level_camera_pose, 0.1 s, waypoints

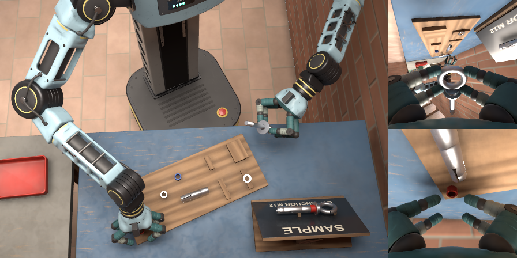R -141 1201 116, 8 90 -43, 98 0 18, 35, tips 19 -25 110, 19 26 110, -19 25 110, -19 -25 110. L 186 1095 379, -65 44 -62, 58 -24 -78, 33, tips 19 24 109, 19 -24 110, -19 -22 110, -19 21 109. Base. Camera 1228, 0 94 33, 100 0 0
R465800279508590457598500518035t500500500i500500500m500500500r500500500 L547774345435544438558476422033t500500500i500500500m500500500r500500500 B500500500

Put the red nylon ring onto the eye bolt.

R465804278507590458598501518031t500501500i500499500m500499500r500501500 L547774345435544438558476422017t500489495i500518488m500514492r500485489 B500499501
